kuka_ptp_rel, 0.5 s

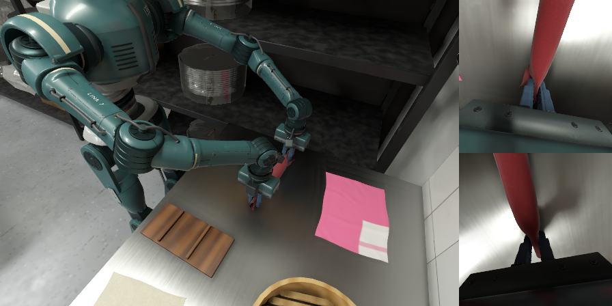R joints 74 15 -99 61 -98 70 -30, 544 -89 876, 1 0 -100, 98 -18 1, 16. L joints 71 16 -91 49 80 -73 115, 582 148 876, 0 0 -100, -98 18 0, 10. Torso joints 498. Base. Camera 646 -554 1522, -28 67 -69, 91 41 3

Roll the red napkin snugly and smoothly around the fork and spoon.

R: PTP_REL {A1 1.63, A2 1.14, A3 0.45, A4 2.59, A5 0.46, A6 1.56, A7 1.06}
R: GRIP(46.3)
L: PTP_REL {A1 1.39, A2 1.56, A3 0.55, A4 3.21, A5 -0.01, A6 -1.81, A7 1.38}
L: GRIP(45.1)
